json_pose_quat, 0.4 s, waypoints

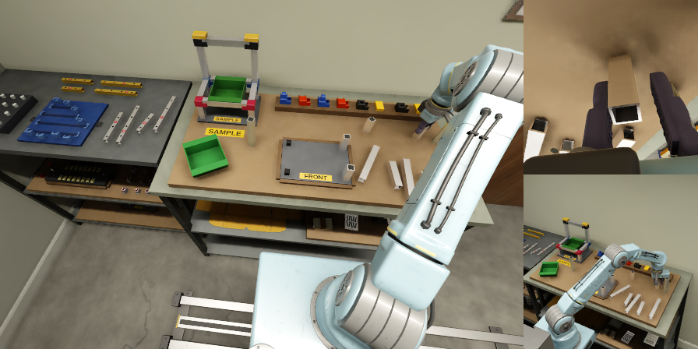R 628 -282 67, 0 0 -100, 54 -84 0, 31. Base. Camera 10 192 658, 54 6 -84, 10 -99 0
{"arm": {"position": [0.628, -0.282, 0.067], "rotation": [0.001, 0.960, 0.280, -0.002], "gripper": 0.031}, "base": [0.000, 0.000, 0.000]}

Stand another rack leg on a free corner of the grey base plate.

{"arm": {"gripper": 0.011}}
